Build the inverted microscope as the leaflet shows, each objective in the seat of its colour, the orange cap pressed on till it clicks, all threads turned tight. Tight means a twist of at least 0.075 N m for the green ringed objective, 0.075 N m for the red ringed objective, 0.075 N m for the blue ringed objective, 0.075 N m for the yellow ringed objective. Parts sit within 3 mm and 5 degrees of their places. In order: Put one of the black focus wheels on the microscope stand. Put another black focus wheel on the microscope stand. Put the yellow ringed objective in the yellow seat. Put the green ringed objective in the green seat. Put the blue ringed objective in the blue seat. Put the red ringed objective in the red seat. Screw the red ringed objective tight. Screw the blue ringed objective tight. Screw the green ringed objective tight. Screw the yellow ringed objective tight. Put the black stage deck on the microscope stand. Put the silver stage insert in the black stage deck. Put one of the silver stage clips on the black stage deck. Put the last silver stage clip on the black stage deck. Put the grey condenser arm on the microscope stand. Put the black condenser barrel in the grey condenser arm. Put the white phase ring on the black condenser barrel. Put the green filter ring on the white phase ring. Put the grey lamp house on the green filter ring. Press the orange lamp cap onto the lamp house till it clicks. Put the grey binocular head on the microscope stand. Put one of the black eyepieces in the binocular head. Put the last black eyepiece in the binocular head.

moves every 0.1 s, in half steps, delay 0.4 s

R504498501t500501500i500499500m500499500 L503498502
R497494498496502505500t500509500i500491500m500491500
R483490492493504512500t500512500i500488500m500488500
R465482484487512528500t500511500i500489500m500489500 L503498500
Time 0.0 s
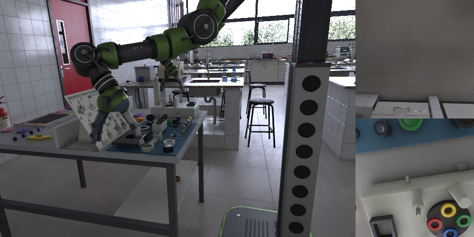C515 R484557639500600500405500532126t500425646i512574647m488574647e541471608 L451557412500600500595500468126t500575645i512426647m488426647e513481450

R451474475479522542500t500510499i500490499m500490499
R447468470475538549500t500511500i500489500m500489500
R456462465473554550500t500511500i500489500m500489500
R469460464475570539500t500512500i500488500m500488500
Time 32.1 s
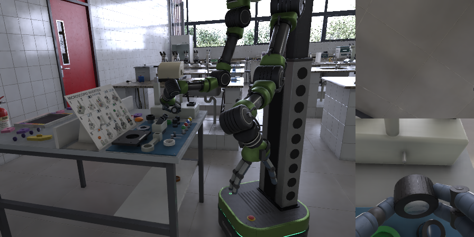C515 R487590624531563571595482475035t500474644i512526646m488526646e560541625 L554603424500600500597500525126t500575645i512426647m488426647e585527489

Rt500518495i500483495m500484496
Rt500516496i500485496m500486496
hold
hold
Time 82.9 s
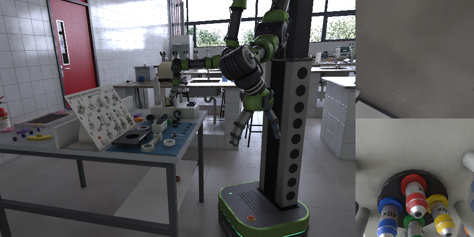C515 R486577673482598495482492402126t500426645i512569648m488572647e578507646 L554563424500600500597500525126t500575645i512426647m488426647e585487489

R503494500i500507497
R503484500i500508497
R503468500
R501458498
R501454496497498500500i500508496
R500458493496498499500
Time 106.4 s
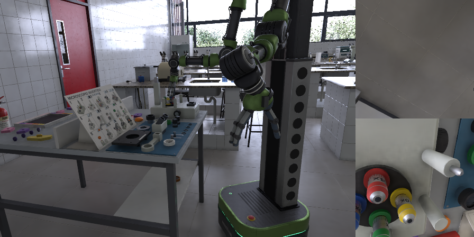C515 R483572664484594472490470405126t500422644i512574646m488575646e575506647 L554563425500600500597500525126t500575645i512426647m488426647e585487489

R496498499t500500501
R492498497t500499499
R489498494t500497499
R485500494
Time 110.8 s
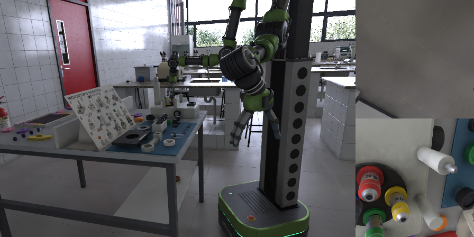C515 R481572662483594471491470405126t500431648i512574646m488575646e573506647 L554564424500600500597500525126t500575645i512426647m488426647e585487489

Rt500494497
Rt500493497
R502496501
R505494494t500492497
R507486488
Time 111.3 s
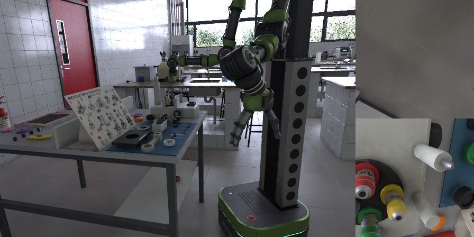C515 R480572661483594471491469405126t500428646i512574646m488575646e573506647 L554564424500600500597500525126t500575645i512426647m488426647e585487489

R507470490
R505458494t500495498
R503452500t500498499
R498458499t500503501
R485470496t500505502
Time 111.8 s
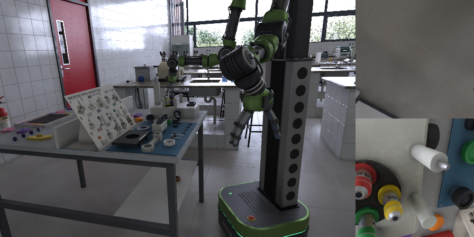C515 R480571660483594471491469405126t500423645i512574646m488575646e574506647 L554563424500600500597500525126t500575645i512426647m488426647e585487489

R473482492
R467494490
R470500493
R481502496
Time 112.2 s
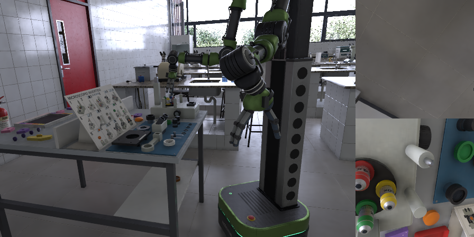C515 R480564660483594471491469405126t500422644i512574646m488575646e573506647 L554563424500600500597500525126t500575645i512426647m488426647e585487489

R491500498
hold
hold
R502514501
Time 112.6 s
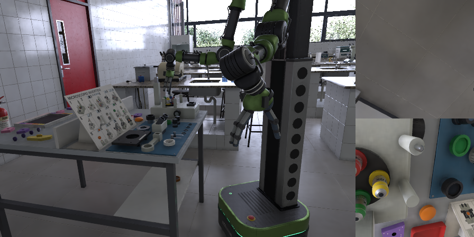C515 R475562658483594471491469405126t500425645i512574646m488575646e569505647 L554563424500600500597500525126t500575645i512426647m488426647e585487489

R500528503
R500540503
R499540502499500502500
R498536499
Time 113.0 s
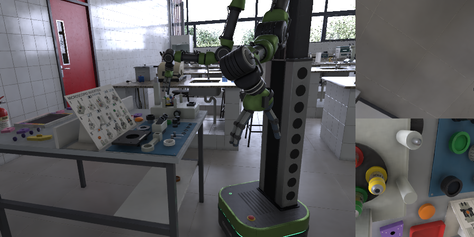C515 R474563658483594471491469405126t500425645i512574646m488575646e568505647 L554563424500600500597500525126t500575645i512426647m488426647e585487489

R495528496
R486516492
R479508492
R473502492
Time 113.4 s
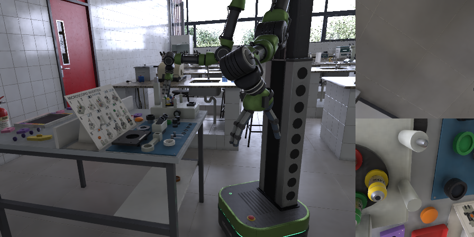C515 R474569658483594471491469405126t500425645i512574646m488575646e568505647 L554564424500600500597500525126t500575645i512426647m488426647e585487489

R471500496
R469498502
R467498508
R474500515t500496499
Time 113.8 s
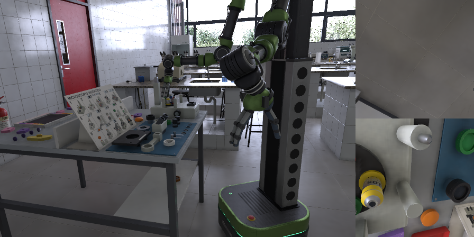C515 R472572656483594471491469405126t500425645i512574646m488575646e565504647 L554563424500600500597500525126t500575645i512426647m488426647e585487489

R479498522
R490498527t500495498
R497498530t500493497
R506498532
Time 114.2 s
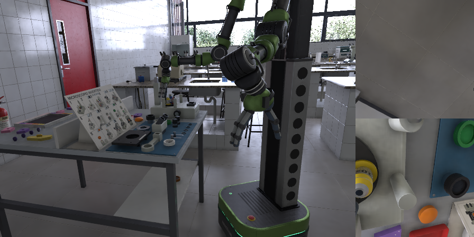C515 R467572656483594471491469405126t500428647i512574646m488575646e560503647 L554564424500600500597500525126t500575645i512426647m488426647e585487489

R514500531t500490495
R524500528t500489495
R533500522t500489495
R539500512
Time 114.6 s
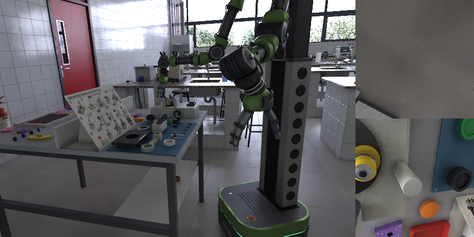C515 R464572658483594470492468405126t500430648i512574646m488575646e558502648 L554564424500600500597500526126t500575645i512426647m488426647e585487489

R536500502
R527500490t500501500
R519500484t500505502
R513500480t500506503
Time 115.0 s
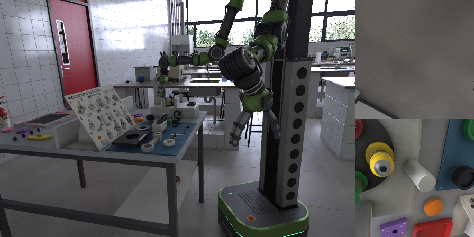C515 R467572663483594470493469405126t500419643i512574646m488575646e561503649 L554563425500600500597500525126t500575645i512426647m488426647e585488489

R507500478t500507503
R500498477t500508504
R491498476t500510504
R481498478t500511505
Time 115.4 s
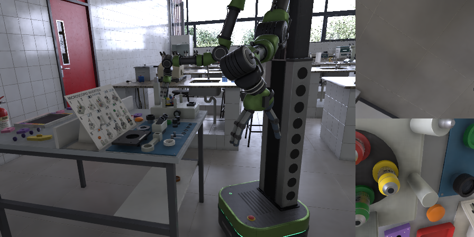C515 R471572661483594471491469405126t500419642i512574646m488575646e565504648 L554563424500600500597500525126t500575645i512426647m488426647e585487489

R473498482499496502500t500511505
R466498492t500508504
R463498502
R475500514t500499500
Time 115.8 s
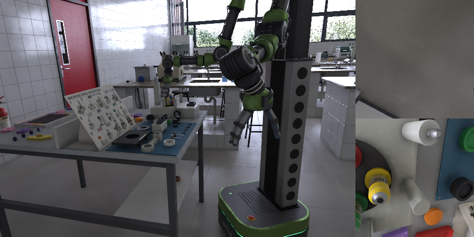C515 R472572658483594471490469405126t500421643i512574646m488575646e564504647 L554563425500600500597500525126t500575645i512426647m488426647e585487489

R483498520t500496498
R492498524t500495497
R498498526t500494497
R504498528t500492497
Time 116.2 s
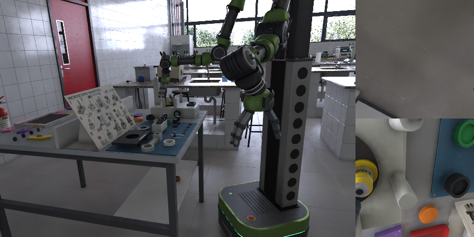C515 R467572656484594471491469405126t500430648i512574646m488575646e560503647 L554564424500600500597500526126t500575645i512426647m488426647e585487489

R513500530t500489496
R521500528t500488495
R532500524t500487494
R538500513t500488494
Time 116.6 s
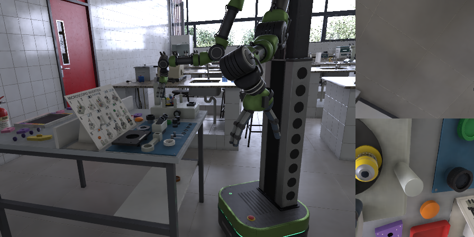C515 R464572659483594470493468405125t500433648i512574646m488575646e558502648 L554564424500600500597500526126t500575645i512426647m488426647e585487489

R540500503t500493497
R532498491t500498499
R520498483t500504502
R512502477t500507503
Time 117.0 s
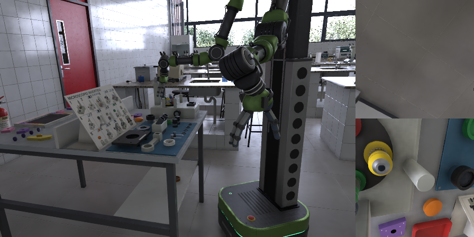C515 R466572663483594470494469405126t500422644i512574646m488575646e561503649 L553564424500600500597500525126t500575645i512426647m488426647e585488489

R505502476t500506503
R498500476t500507503
R491498476t500509504
R481498478t500511505
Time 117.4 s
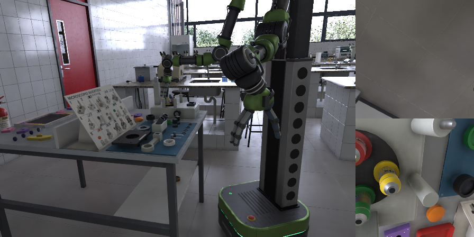C515 R471571661483594471492469405126t500419642i512574646m488575646e565504648 L554563424500600500597500525126t500575645i512426647m488426647e585487489

R473498482t500511505
R466498492t500510504
R460498503t500507503
R470500513t500501501
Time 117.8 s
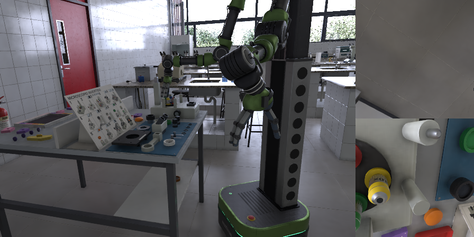C515 R472572658484594471490470405126t500420643i512574646m488575646e564504647 L554563425500600500597500525126t500575645i512426647m488426647e585487489

R482500521t500496499
R492498524t500495498
R498496526t500495498
R507498528t500493497
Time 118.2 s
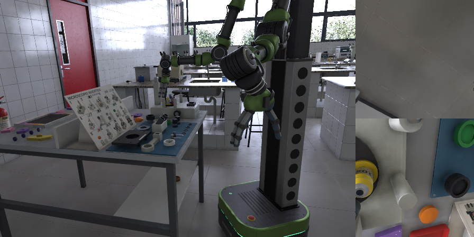C515 R467572656484594471491469405126t500431648i512574646m488575646e559503647 L554564424500600500597500526126t500575645i512426647m488426647e585487489

R514498528t500491496
R522500527t500489495
R530502523t500488494
R538502516t500487494
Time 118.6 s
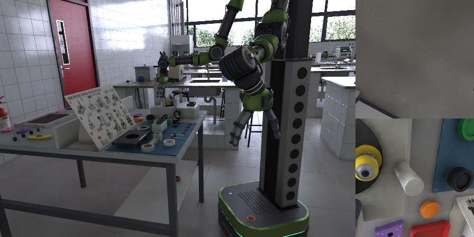C515 R464572659483594470492468405125t500432648i512574646m488575646e558502648 L554564424500600500597500526126t500575645i512426647m488426647e585487489

R542500507t500491496
R528498499t500497499
R512498497t500503502
Rt500506503
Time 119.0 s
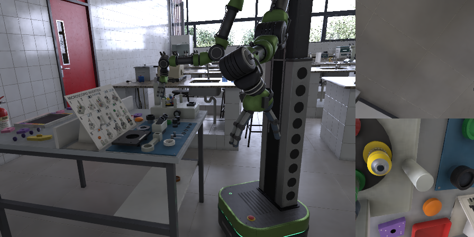C515 R466572662483594470494469405126t500423644i512574646m488575646e561503649 L553564424500600500597500525126t500575645i512426647m488426647e585488489

Rt500506503
Rt500505502
Rt500505502
R504498498t500506503
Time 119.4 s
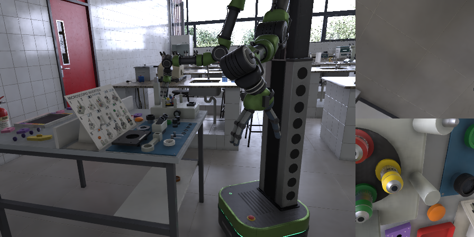C515 R471571663483594471492469405126t500419643i512574646m488575646e563504649 L554563424500600500597500525126t500575645i512426647m488426647e585487489

R506500495t500506503
R508500489t500506503
R508500486t500507503
R508500483
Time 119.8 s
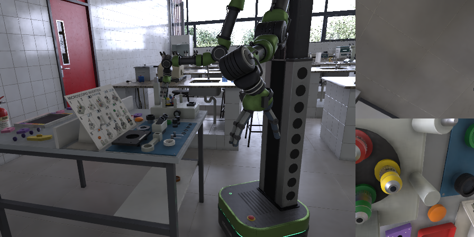C515 R470572663483594471491469405126t500422644i512574646m488575646e563504649 L554563424500600500597500525126t500575645i512426647m488426647e585487489

R505500484t500508503
R503498482t500509504
R498498483t500509504
R493498482t500509504
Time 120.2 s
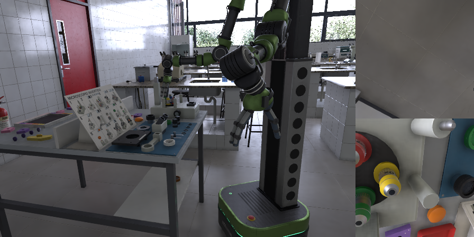C515 R472572662483594471491469405126t500422644i512574646m488575646e565504648 L554563424500600500597500525126t500575645i512426647m488426647e585487489

R489498484
R488498486
R487498490t500502500
R488498493t500499499
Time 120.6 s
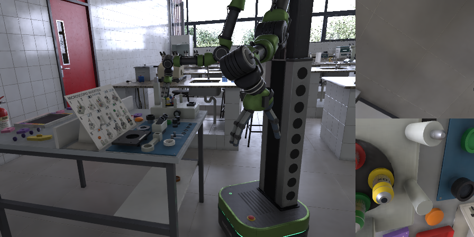C515 R473572659484594471490469405126t500426646i512574646m488575646e565504647 L554563424500600500597500525126t500575645i512426647m488426647e585487489

R488500496t500495498
R488498496t500494498
R487498500t500494498
R488498503t500494497
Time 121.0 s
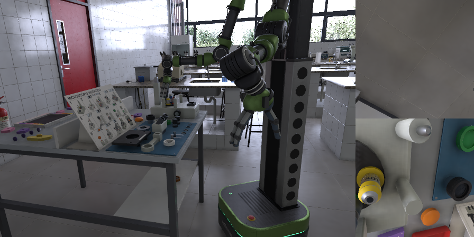C515 R470572656483594471491469405126t500432648i512574646m488575646e564504647 L554564424500600500597500525126t500575645i512426647m488426647e585487489

R485498506
R486498509t500494497
R486498512
R489500514t500493497
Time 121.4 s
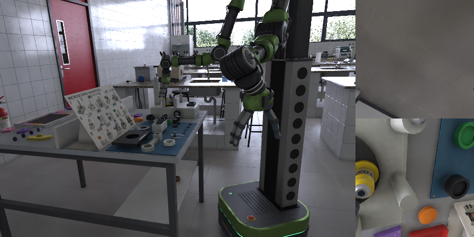C515 R468572655483594470492469405126t500428647i512574646m488575646e562503647 L554563424500600500597500525126t500575645i512426647m488426647e585487489

R492500517
R496500519t500492497
R499500522t500491496
R503500522
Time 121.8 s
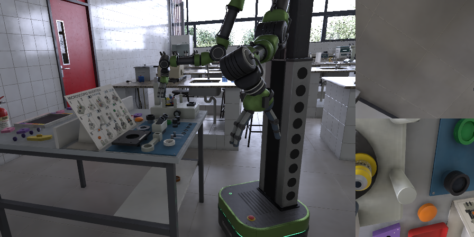C515 R466572656483594470492469405126t500428646i512574646m488575646e559503647 L554564424500600500597500525126t500575645i512426647m488426647e585487489

R508500523t500491496
R510500523t500490496
R513500522
R517502520
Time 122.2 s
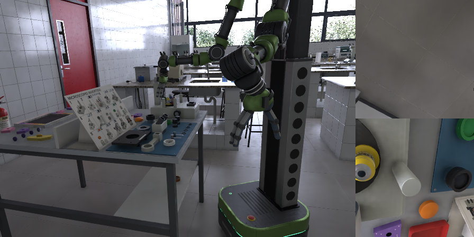C515 R464572658483594470493468405126t500428647i512574646m488575646e558502648 L554564424500600500597500525126t500575645i512426647m488426647e585487489

R518502516
R517500510t500499499
R515498506t500502500
R515498504t500505502
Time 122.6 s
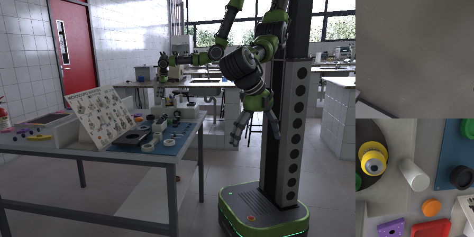C515 R465571661483594470493469405126t500420644i512574646m488575646e559502649 L554564424500600500597500525126t500575645i512426647m488426647e585487489

R515500504t500506503
R515500504t500507503
R512500501t500507503
Rt500507503
